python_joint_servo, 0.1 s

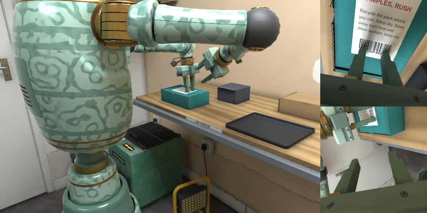R joints 89 51 -97 101 -59 47 12, 481 -91 199, 3 83 -56, 1 -56 -83, 50. L joints 80 15 -83 68 108 -97 -9, 554 57 96, 1 -13 -99, 100 -1 1, 26. Torso joints 349. Base. Camera -241 -794 396, 55 77 -31, 80 -59 -5
right.servo_j([1.560, 0.888, -1.700, 1.769, -1.038, 0.812, 0.202])
right.gripper.move(0.050)
left.servo_j([1.397, 0.264, -1.444, 1.194, 1.884, -1.693, -0.155])
left.gripper.move(0.026)
torso.move(0.349)
base.move(0.000, 0.000, 0.000)

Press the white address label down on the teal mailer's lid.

right.servo_j([1.563, 0.890, -1.701, 1.775, -1.041, 0.810, 0.208])
left.servo_j([1.440, 0.296, -1.437, 1.246, 1.946, -1.746, -0.112])
left.gripper.move(0.037)
